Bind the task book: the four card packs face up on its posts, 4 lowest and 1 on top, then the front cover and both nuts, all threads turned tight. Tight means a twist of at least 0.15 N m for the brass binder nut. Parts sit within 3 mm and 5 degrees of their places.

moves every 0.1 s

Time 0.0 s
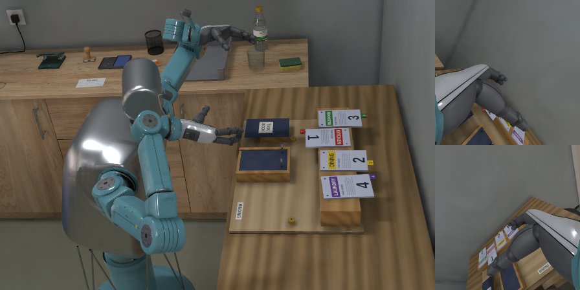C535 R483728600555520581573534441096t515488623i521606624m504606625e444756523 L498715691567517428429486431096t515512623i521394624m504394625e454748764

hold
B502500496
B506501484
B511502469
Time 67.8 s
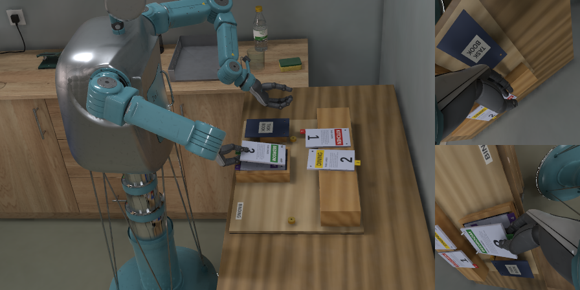C535 R495801662593516534485599495000t516539624i522553625m504553625e471736591 L536777710599500489500400500018t516469624i521437625m505437625e479719772

hold
hold
R500499500t502530486i498482491m501487493
R500498500t500511497i499494498m500495498
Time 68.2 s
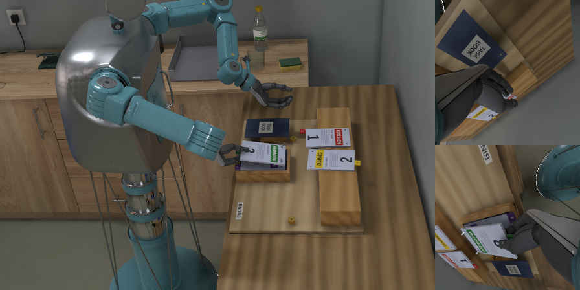C535 R495801663593516534485599495000t516538624i521553625m506553625e471736591 L536777710599500489500400500018t516469624i521437625m505437625e479719772

R500498500t500499500i500501500m499500500
R500498500m499501500
R498500500499500504500t500499499i500502499m500502499
R495501501498500507500t500499499i500502499m500503499
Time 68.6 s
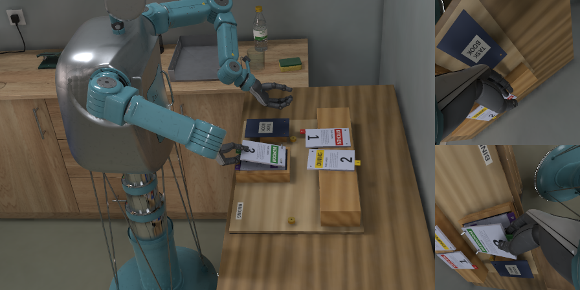C535 R494801662592520534481598494005t516536624i521556625m505555625e471735591 L536777710599500489500400500018t516469624i521437625m505437625e479719772

R493502501497500509500t500495500i500506500m499507500
R493503501496499509500t499495500i500506500
R494503501496499509500t499497500i500506500
R494503501497500509500i500504500
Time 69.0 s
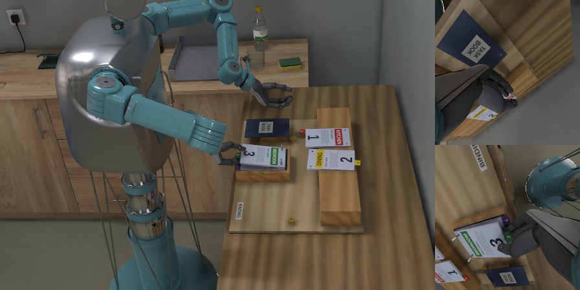C535 R491802663588533533469594489016t516532624i521563625m504561625e473733592 L536777710599500489500400500018t516469624i521437625m505437625e479719772

R494504501497500509500i500500501
R494505502497500509500
R492505502497500507500
R490505501498500505500i499497499
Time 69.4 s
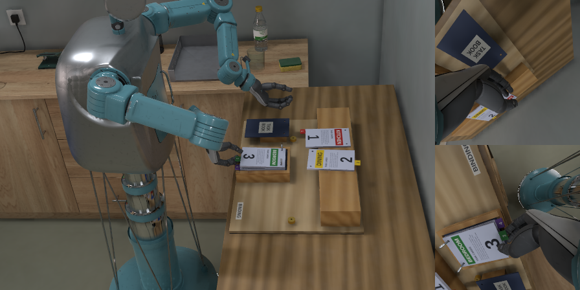C535 R489804663584543532460590485015t515532624i521563626m504561625e474731594 L536777710599500489500400500018t516469624i521437625m505437625e479719772

R489507501499500503500
R488509501e495513501
R487507501500498500500e492517496
R486502501500495500500t500497500i500504500m500504500e494510494
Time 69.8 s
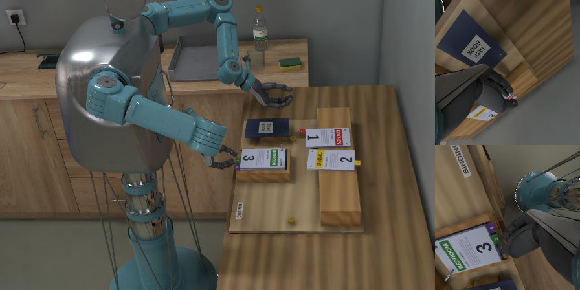C535 R483808664583546533457589484014t515532624i521561625m504561625e472736594 L536777710599500489500400500018t516469624i521437625m505437625e479718772

R489490500500491500500t500495500i501506500m500506500
R496479499500489500500m500505500
R510471497500493501500
R524469495500498503500
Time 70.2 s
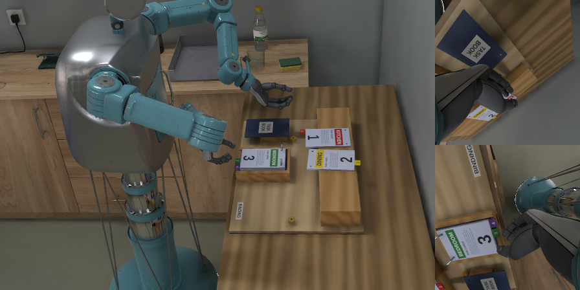C535 R482800664578546542459589479024t515527624i521567625m504567625e473729590 L536777710599500489500400500018t516469624i521437625m505437625e479718772

R537475494499506505500
R547483493499513506500
R552491494499517507500
R553496493499518508500
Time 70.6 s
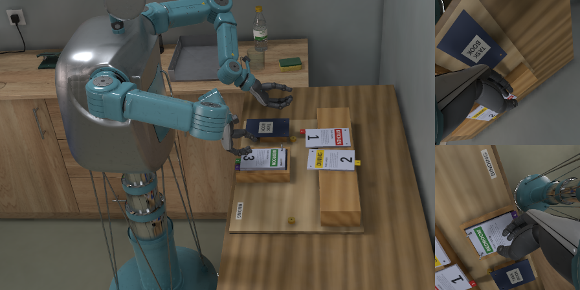C535 R503793660580554527447584486025t515527624i522567625m504567625e475719589 L536777710599500489500400500018t516469624i521437625m505437625e479718772

R553499493498518507500
R554499493498518507500
R554500493498519508500
R554501493499519508500
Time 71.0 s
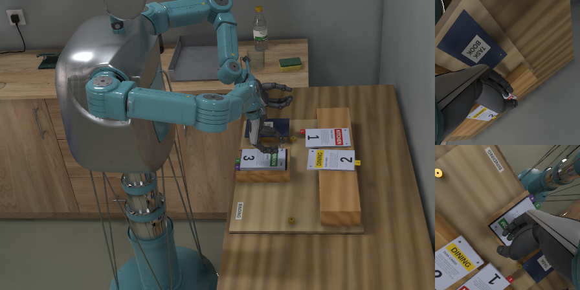C535 R525793657577564504436577500025t515527624i522567625m504567625e477718597 L536777710599500489500400500018t516469624i521437625m505437625e479718772

R551503493499517506500
R548504492499514505500
R537503494499510503500
R525503495499508502500
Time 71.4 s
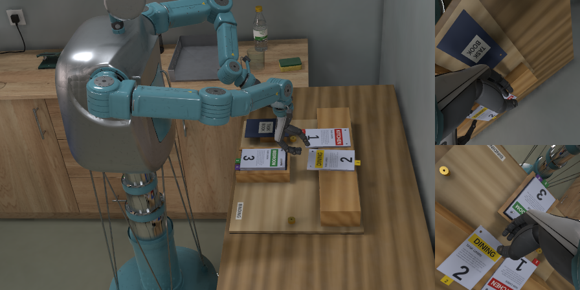C535 R543794654571570490431572511025t515527624i522567625m504567625e478723612 L536777710599500489500400500018t516469624i521437625m505437625e479718772

R513502497
hold
hold
hold
